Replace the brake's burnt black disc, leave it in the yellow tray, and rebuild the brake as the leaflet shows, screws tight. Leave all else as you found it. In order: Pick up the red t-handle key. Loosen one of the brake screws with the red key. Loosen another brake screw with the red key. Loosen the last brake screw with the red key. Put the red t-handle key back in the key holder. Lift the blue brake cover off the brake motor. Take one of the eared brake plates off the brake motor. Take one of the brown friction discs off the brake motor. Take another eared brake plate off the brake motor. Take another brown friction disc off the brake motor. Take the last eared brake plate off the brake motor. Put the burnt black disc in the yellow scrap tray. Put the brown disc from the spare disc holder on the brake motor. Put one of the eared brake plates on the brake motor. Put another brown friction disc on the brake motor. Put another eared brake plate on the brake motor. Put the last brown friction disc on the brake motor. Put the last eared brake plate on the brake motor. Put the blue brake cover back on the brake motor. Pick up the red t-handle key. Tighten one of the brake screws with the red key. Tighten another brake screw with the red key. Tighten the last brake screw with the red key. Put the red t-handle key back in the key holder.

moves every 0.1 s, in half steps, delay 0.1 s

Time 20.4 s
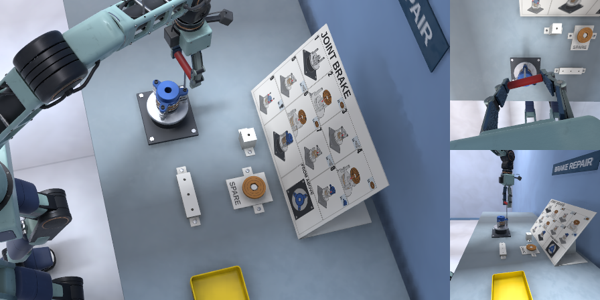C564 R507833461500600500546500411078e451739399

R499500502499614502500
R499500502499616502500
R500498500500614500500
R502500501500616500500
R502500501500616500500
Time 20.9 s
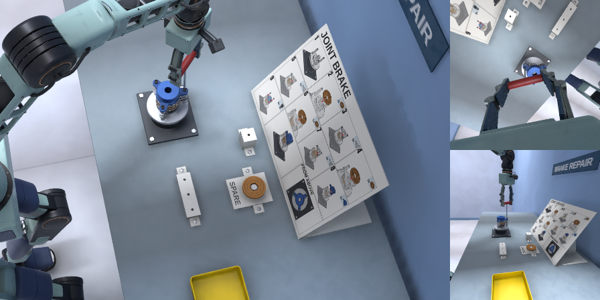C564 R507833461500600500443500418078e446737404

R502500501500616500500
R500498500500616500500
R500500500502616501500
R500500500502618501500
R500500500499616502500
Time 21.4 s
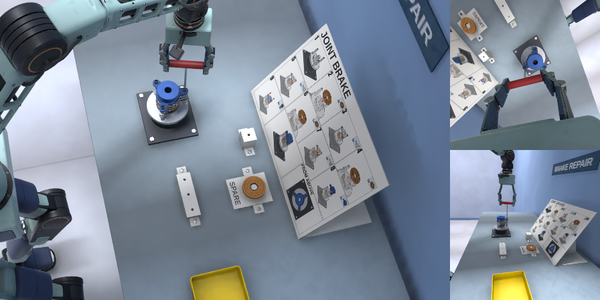C564 R508833461500600500403500526078e442736410

R502498501499616502500
R502500501500616500500
R501500498502618501500
R498500499502616501500
R501500498500616500500
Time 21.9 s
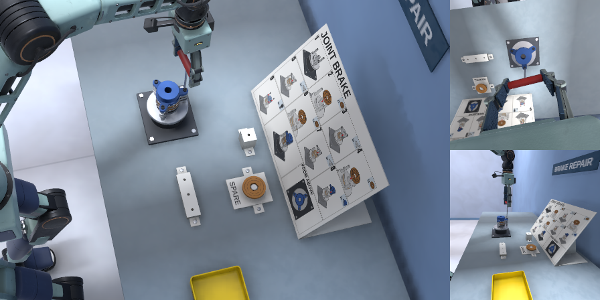C564 R508833461500600500469500595078e439736414

R501500498500618500500
R500500500500618500500
R501500498500616500500
R500500500502618501500
R498498499502618501500
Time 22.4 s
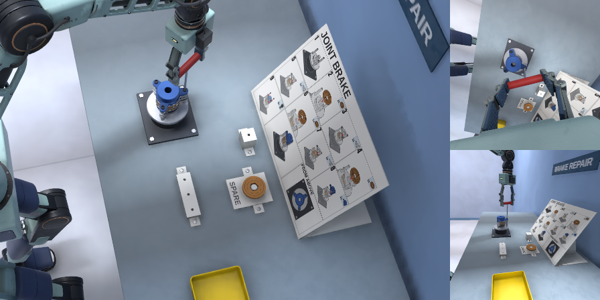C564 R508833461500600500572500569078e436736418

R499498497500616500500
R498500499500610500500
R500504500500570500500
R500506500500522500500
R500510500
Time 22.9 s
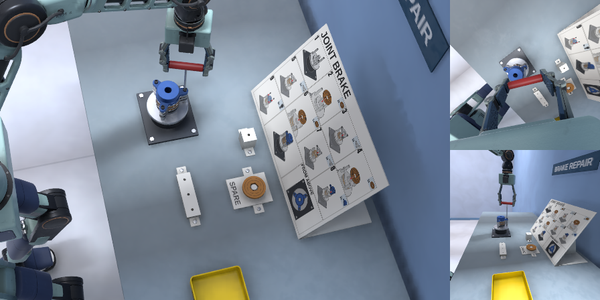C564 R508833461500600500600500491078e433736422

R500512500
R500508500500500500500
hold
hold
R500502500500450500500
R501502503500400500500
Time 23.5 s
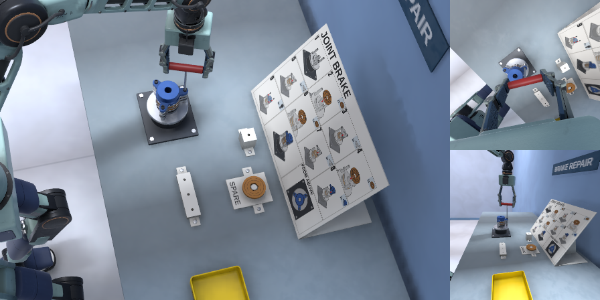C564 R508834461500600500600500495078e434736422

R501502503500384500500
R499502504500384500500
R499502504500382500500
R499502502500382500500
R500502500500384500500
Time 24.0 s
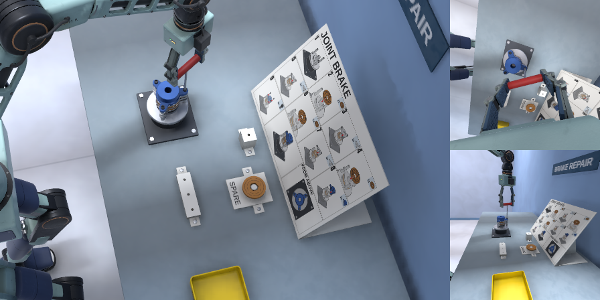C564 R508834461500600500559500581078e437736418

R500502500500382500500
R499502502500382500500
R499502502500382500500
R497502501500382500500
R498502499500382500500
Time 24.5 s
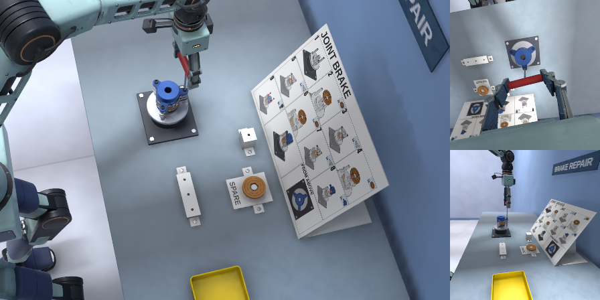C564 R508834461501600500444501583078e440736412

R500502500499382502500
R500502500499382502500
R500502500500380500500
R498502499500382500500
R499502502500384500500
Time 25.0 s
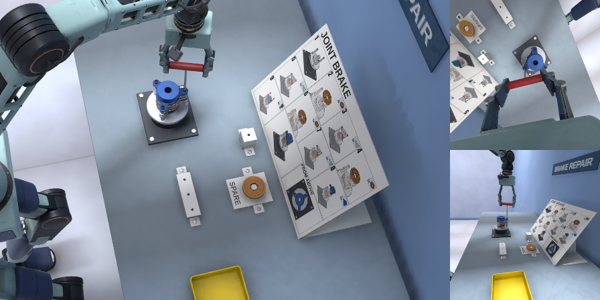C564 R508834461500600500400500496078e443736408

R500502500500384500500
R500502500500380500500
R500502500500384500500
R500502500500382500500
R500502500500382500500
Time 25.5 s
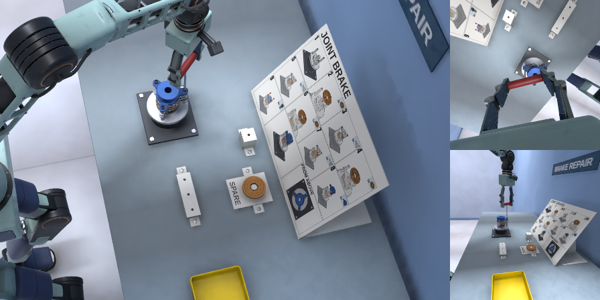C564 R508834461500600500470500404078e448738402

R498502499500384500500e512506483
R498502499500392500500
R497502501500434500500
R499502502501476503500
R499502502501496503500
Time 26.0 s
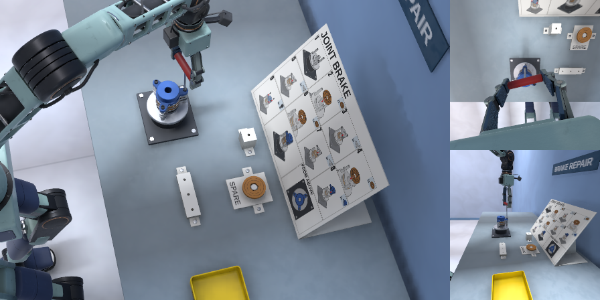C564 R508834461501600500553499415078e451739399

hold
R497500501
R497494501
R497488501501510503500
R497486501501550503500
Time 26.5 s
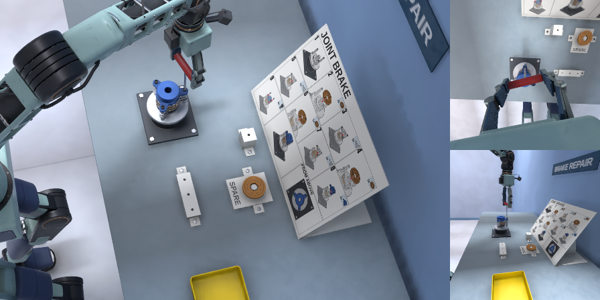C564 R508834461500600500553499415078e451739399

R500494500500594500500
R502498501500614500500
R499498502500616500500
R499498502500618500500
R501500503500614500500
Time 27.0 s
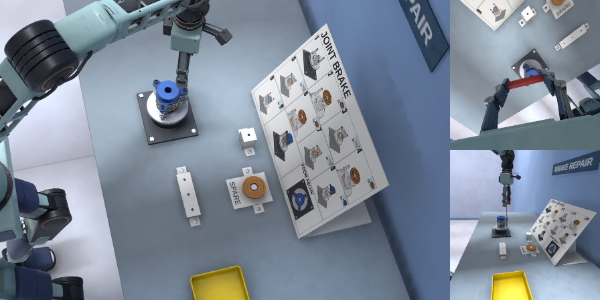C564 R507832461500600500474500403078e447737403

R502500501500616500500
R502500501500616500500
R502500501502618501500
R502500501502618501500
R500500500499616502500
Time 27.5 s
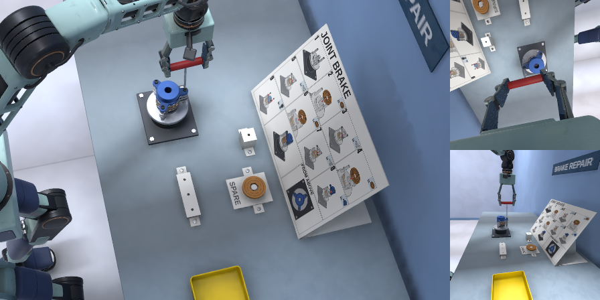C564 R508832461500600500402500480078e443736408

R500498500499618502500
R500500500500616500500
R501500498502618501500
R500500500502616501500
R503500499500616500500
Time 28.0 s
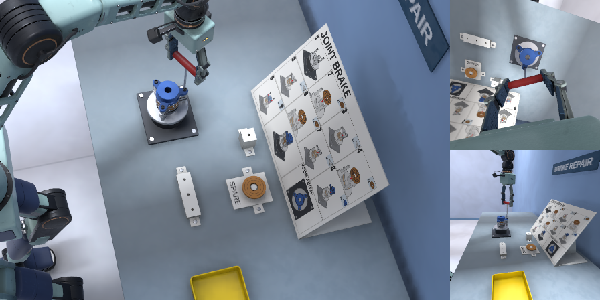C564 R508832461500600500448500586078e439735414

R501500498500616500500
R500500500500618500500
R500498500502616501500
R501498498502618501500
R499500497500618500500
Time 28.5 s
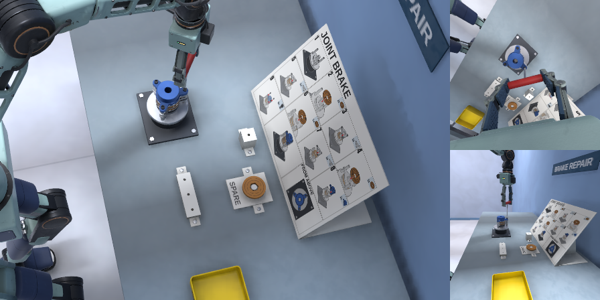C564 R508832461500600500543500590078e437735417

R498500499500616500500
R498500499500618500500
R501500498500608500500
R500502500500566500500
R500506500500522500500
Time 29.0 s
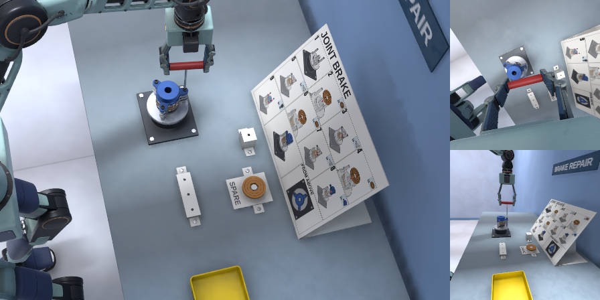C564 R508832461500600500600500502078e434736422

R500510500500504500500
R500512500
hold
R500502500
hold
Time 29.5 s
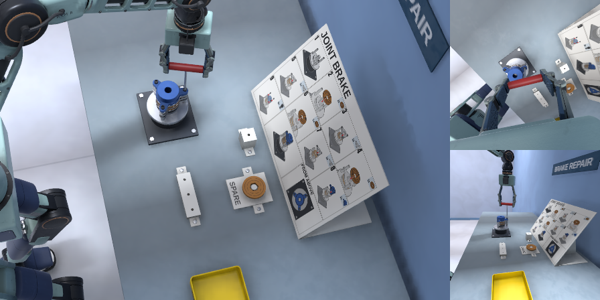C564 R508834461500600500600500492078e434736423

hold
R500502500500452500500
R501502503500402500500
R501502503500382500500
R499502504500382500500
R499502504500382500500
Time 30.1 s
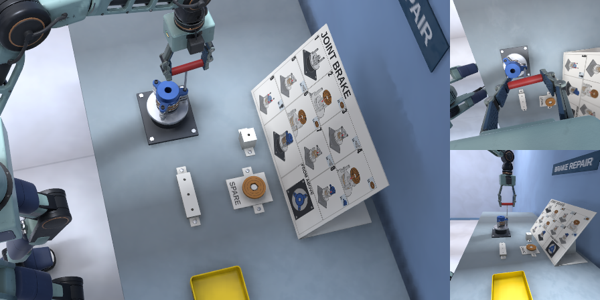C564 R508834461500600499581500558078e436736419

R499502502500384500500
R499502502499382502500
R497502501500380500500
R498502499500384500500
R500502500499384502500
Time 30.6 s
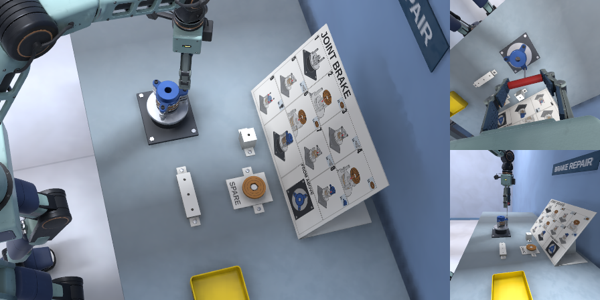C564 R508834461501600500484501599078e439735414

R500502500499386502500
R498502499499382502500
R498502499500384500500
R498502499500384500500
R500502500500382500500
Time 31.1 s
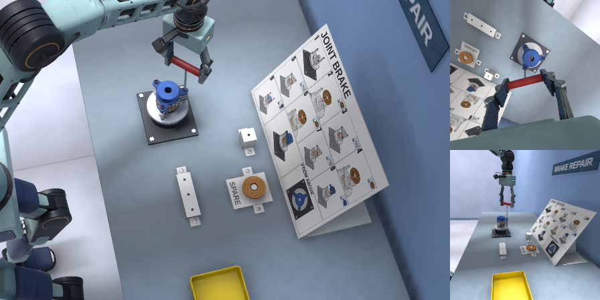C564 R508834461501600500409501540078e442736410

R500502500499384502500
R499502502497384501500
R499502502500384500500
R498502499500382500500
R500502500500382500500
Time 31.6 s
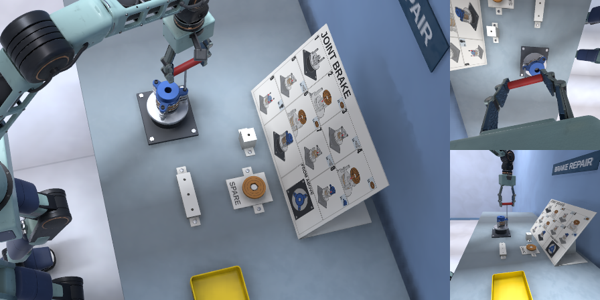C564 R508834461500600500431500428078e446737404

R500502500500382500500
R500502500500382500500
R498502499500386500500
R498502499500390500500
R498502499502432501500
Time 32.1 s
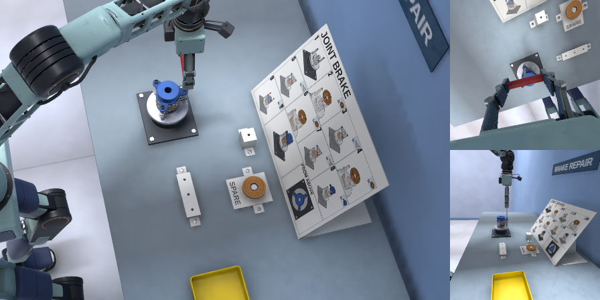C564 R507834461501600499534499406078e451739399

R500502500501476503500
hold
hold
R497494501
R497488501502510501500
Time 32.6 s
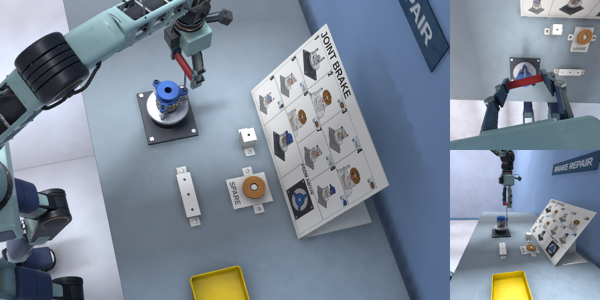C564 R508834461500600500552499415078e451739398

R497486501502550501500
R500494500500594500500
R501500503499614502500
R501500503499618502500
R500498500500616500500
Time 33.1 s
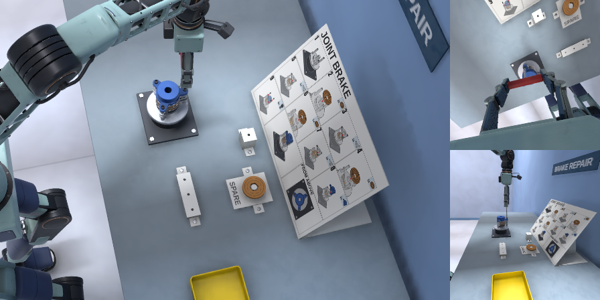C564 R507832461500600500495500400078e448738401

R500498500500618500500
R502500501500616500500
R504500501500616500500
R502500501500618500500
R500498500500618500500
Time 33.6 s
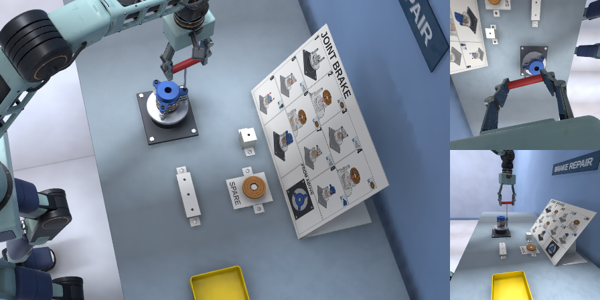C564 R508832461500600500404500471078e443736408

R500500500502616501500
R502500501502618501500
R503500499500616500500
R501498498500618500500
R500500500502618501500
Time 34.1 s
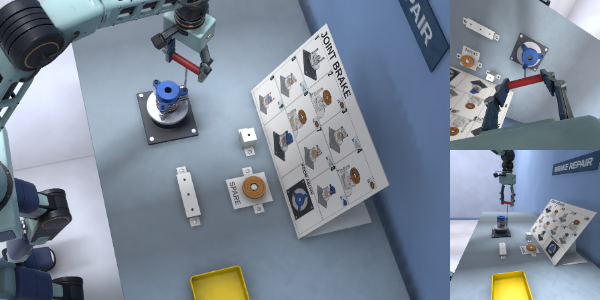C564 R508832461500600500432500573078e440735412

R500500500502616501500
R501500498499618502500
R501500498500616500500
R501500498500616500500
R499498497502616501500
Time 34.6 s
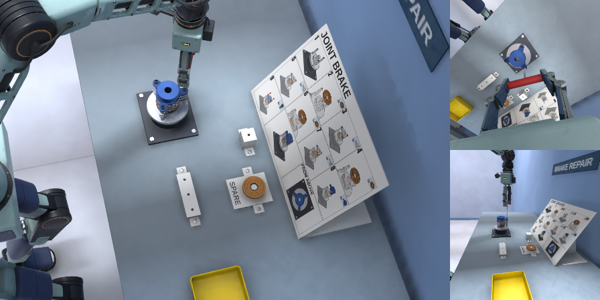C564 R508832461500600500536500593078e437735417

R498500499502616501500
R500500500500618500500
R500500500500616500500
R498500499500610500500
R499502497500568500500
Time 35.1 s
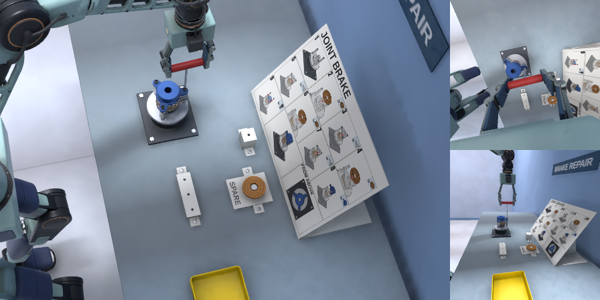C564 R508832461500600500599500510078e434736422

R501506498500524500500
R500510500
R500512500
hold
R500502500500500500500
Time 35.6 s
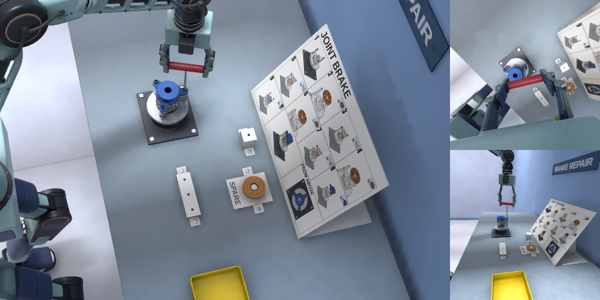C564 R508834461500600500600500490078e434736422

hold
hold
R500502500500454500500
R502502501500408500500
R501502503500392500500
R501502503500388500500
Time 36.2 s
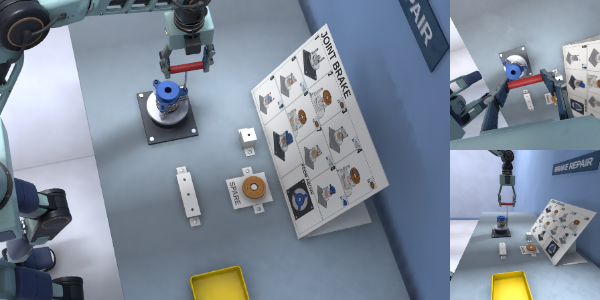C564 R508834461500600500594500533078e435736421

R501502503500388500500
R501502503500390500500
R501502503500390500500
R499502502500390500500
R499502502500390500500
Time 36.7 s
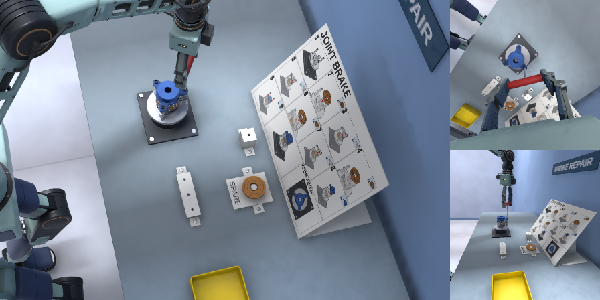C564 R508834461500600500518500598078e438736416

R499502502500390500500
R499502502500392500500
R499502504500392500500
R499502502500390500500
R499502502499388502500
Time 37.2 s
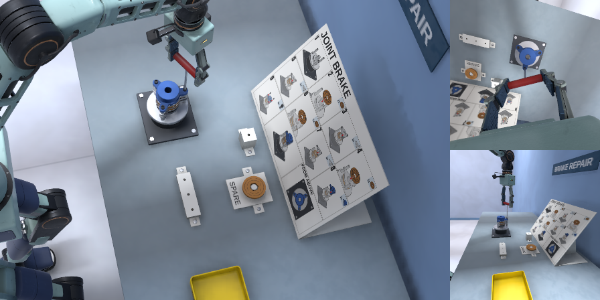C564 R508834461501600499418501557078e441736411

R497502501499388502500
R497502501500388500500
R497502501502390501500
R497502501500390500500
R498502499499390502500
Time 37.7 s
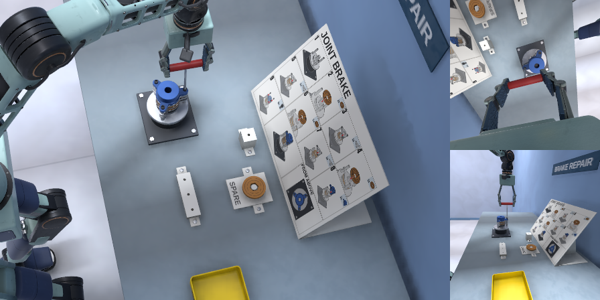C564 R507834461501600500410500457078e445736407

R498502499500390500500
R498502499500392500500
R498502499500392500500
R501502498499390502500
R501502498499398502500
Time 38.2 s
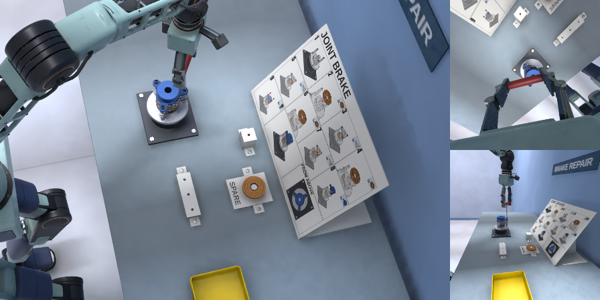C564 R507834461501600499482500402078e448738402

R500502500500438500500
R500502500502478501500
hold
hold
R500500500500506500500
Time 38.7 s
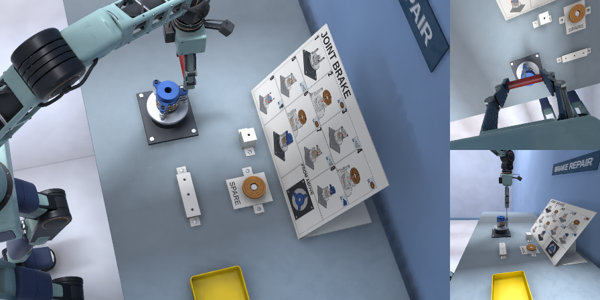C564 R507834461500600500520500402078e450739400

R500496500500512500500
R503486499
R503476499500510500500
R498468499500544500500
R493464502500584500500
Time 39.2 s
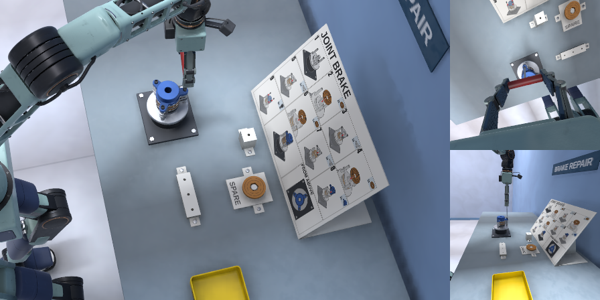C564 R508830460500600500508500400078e449738400

R488458504500604500500
R488454504500606500500
R486448504501608503500
R482444504501612503500
R479446505499612502500
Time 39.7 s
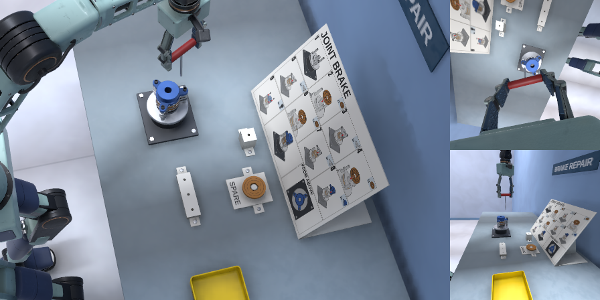C564 R504816462500600500416500446078e439733404

R478446507499616502500
R476448508500616500500
R474452508500618500500
R472464507501616503500
R472478507501618503500
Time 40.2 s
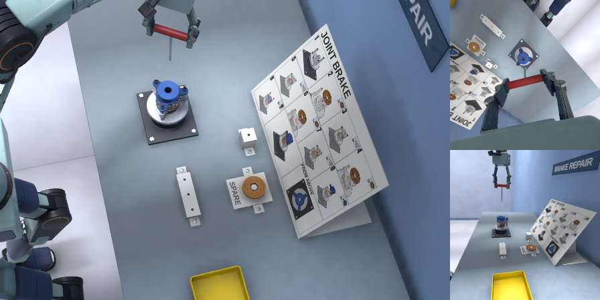C564 R497803464500600500414500551078e431729406

R474502508499618502500
R478520507500616500500
R483538505502616501500
R489546502502616501500
R491552501501616503500
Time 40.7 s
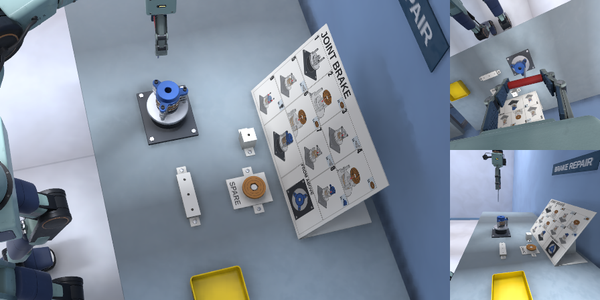C564 R491809465500600500508500600078e426728408

R493556502500616500500
R495558502500612500500
R497556501502612501500
R500552500502610501500
R498544499500610500500
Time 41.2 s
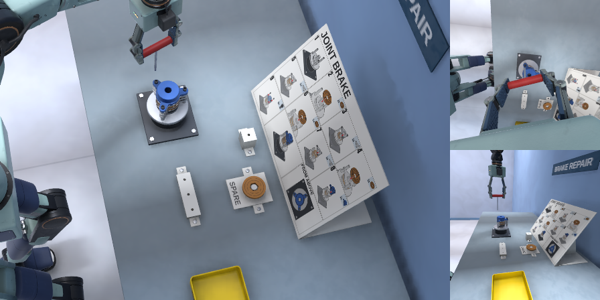C564 R490825465500600500591500540078e426729412

R497536501500608500500
R500526500500598500500
R500520500500560500500
R500516500
R500508500501502498500
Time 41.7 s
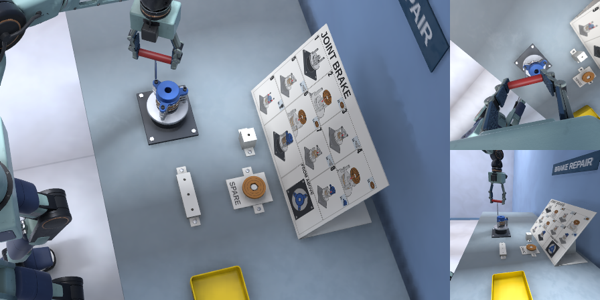C564 R490832466500600500596500474078e426730415

hold
hold
hold
R501502498
R501504498
hold
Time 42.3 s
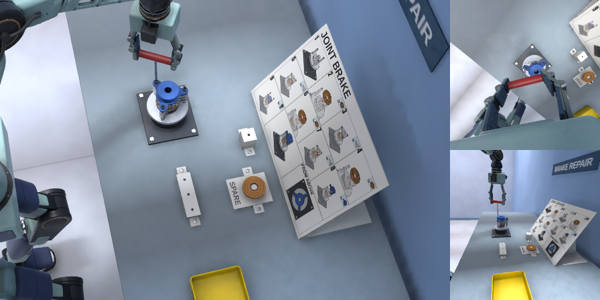C564 R490833465500600500596500474078e426730415

R500500500
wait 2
R500502500
R501504498
R501508498
R500512500
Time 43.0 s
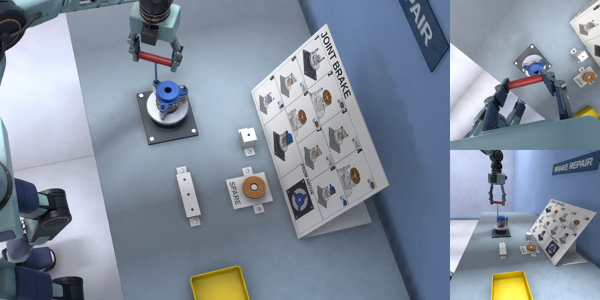C564 R490834465500600500596500474078e426730415

hold
hold
hold
hold
R500502500500454500500
R501502503500406500500
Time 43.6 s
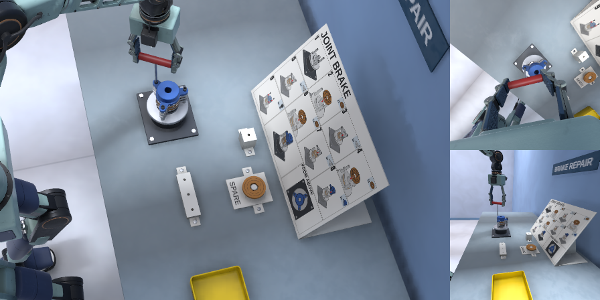C564 R490835465500600500598500478078e426730415

R501502504500392500500
R499502504500388500500
R499502504500388500500
R499502502500388500500
R499502502499388502500
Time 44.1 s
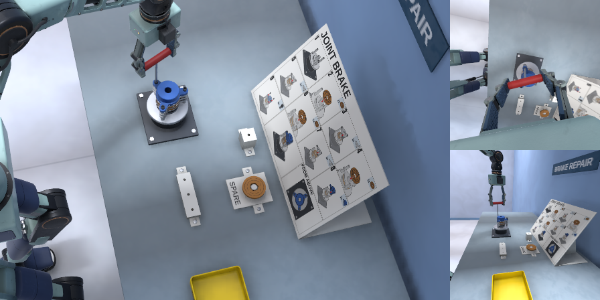C564 R490835466501600500560500580078e429731412

R497502501500390500500
R498502499500390500500
R498502499500390500500
R500502500499390502500
R500502500498388499500
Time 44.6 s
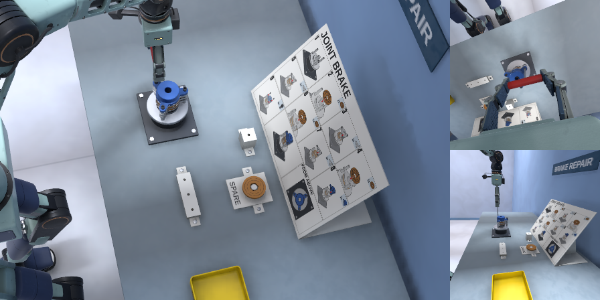C564 R490835465500600500460500592078e432731409

R497502501500388500500
R500502500500390500500
R500502500500390500500e519504481
R500502500500388500500
R500502500500386500500
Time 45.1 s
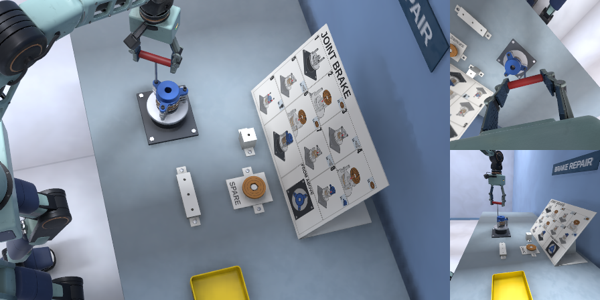C564 R490835465501600500400501509078e436731405

R499502502500390500500
R499502502500388500500
R500502500500388500500
R500502500500390500500
R500502500500390500500
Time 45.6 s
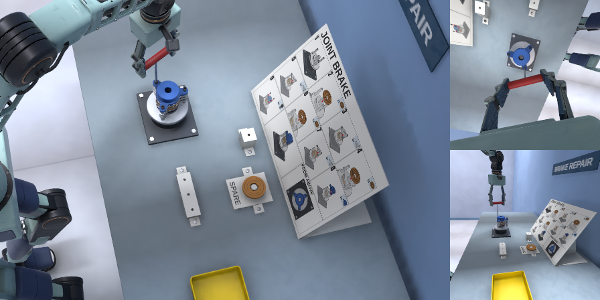C564 R490835465501600500435500424078e439732402

R497502501500390500500
R497502501500388500500
R496502499500388500500
R498502499500396500500
R498502499500436500500
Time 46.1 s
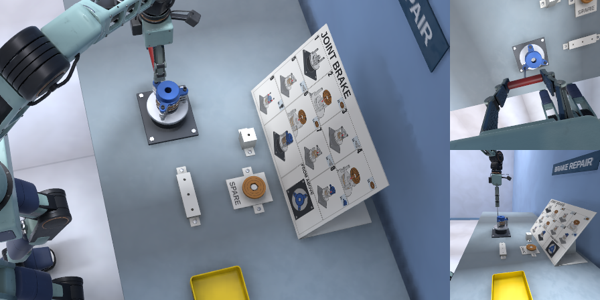C564 R490835465501600500534500406078e444735397

hold
R498502499501496503500
hold
hold
R497494501
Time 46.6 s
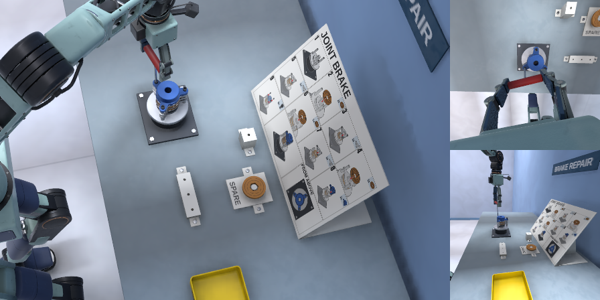C564 R490835465500600500552500414078e446735395

R499486502499510502500
R499486504500550500500
R499494502500594500500
R499500502502612501500
R501500503500614500500
